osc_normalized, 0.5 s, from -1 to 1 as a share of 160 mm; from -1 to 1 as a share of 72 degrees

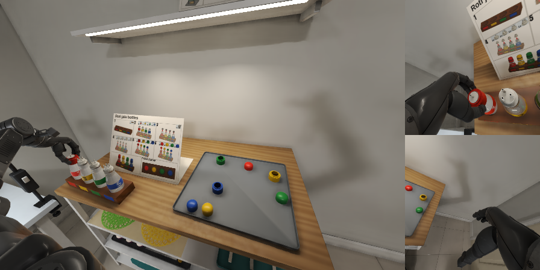R 447 -157 408, 0 0 -100, 100 0 0, 96, tips 15 -12 123, 21 106 124, 4 106 125, -13 107 122, -28 104 102. L 132 878 142, 0 0 -100, -74 -68 0, 40, tips 27 -18 124, 24 -75 126, 5 -72 125, -10 -42 56, -22 -42 51. Base. Camera 121 62 512, 65 58 -49, 63 -77 -7

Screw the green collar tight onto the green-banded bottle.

[0.000, 0.000, 0.000, 0.000, 0.000, 0.000, -1.00, 0.000, 0.000, 0.000, 0.000, 0.000, 0.000, 0.000, 0.000, 0.000, 0.000, 0.000, 0.000, 0.000, 0.000, 0.000, 0.015, -0.030, 0.347, -0.003, 0.002, -0.003, -0.19, -0.059, 0.050, 0.001, 0.001, -0.044, -0.006, 0.006, -0.068, 0.001, 0.003, 0.011, 0.035, 0.002, 0.010, 0.029, 0.000, 0.000, 0.000]
